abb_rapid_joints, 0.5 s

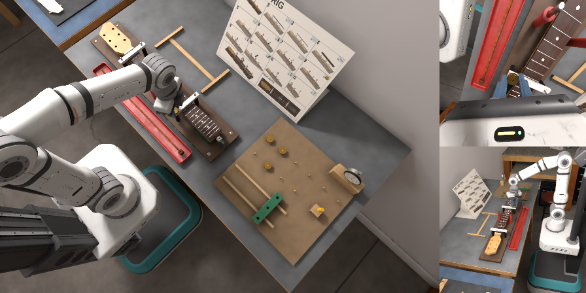R joints -5 -5 125 0 60 -116, 402 28 92, 0 0 -100, 86 52 0, 24. Torso joints 355. Camera 251 -363 891, 20 23 -95, 72 -70 -2
MoveAbsJ [-4.8,-4.8,125.0,-0.2,59.9,-116.1], vmax, fine, tool0;
g_MoveTo 24.2;
Set_torso [355.4];

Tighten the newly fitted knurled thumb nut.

MoveAbsJ [-4.8,-4.8,124.9,-0.1,60.0,-45.8], vmax, fine, tool0;
g_MoveTo 0.0;
